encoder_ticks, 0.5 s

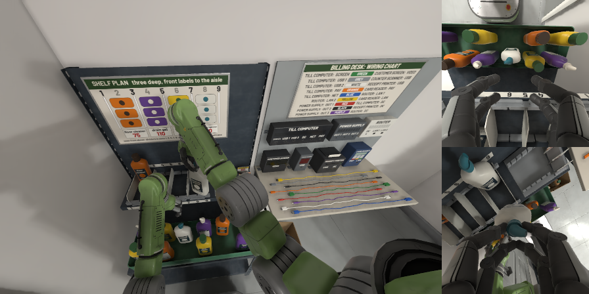R joints -29 35 73 7 112 154 -95, 556 58 1216, 1 -3 -100, -53 -85 2, 19, tips 18 -18 146, 18 17 146, -18 6 147, -18 -4 146. L joints 0 -1 22 102 112 157 22, 477 198 992, 10 0 -99, 0 100 0, 52, tips 18 34 146, 18 -34 147, -18 -35 146, -18 35 147. Torso joints 838. Base. Camera 119 -8 1693, 75 -8 -65, -11 -99 0
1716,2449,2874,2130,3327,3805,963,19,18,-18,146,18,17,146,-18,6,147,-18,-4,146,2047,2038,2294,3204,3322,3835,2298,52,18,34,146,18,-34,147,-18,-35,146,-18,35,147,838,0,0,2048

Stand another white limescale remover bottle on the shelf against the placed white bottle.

1744,2712,2489,2204,3488,3605,768,4,18,4,135,18,-15,129,-18,-27,125,-18,29,124,2047,2032,2304,3203,3313,3846,2288,53,18,34,146,18,-34,147,-18,-34,146,-18,34,147,836,0,0,2048
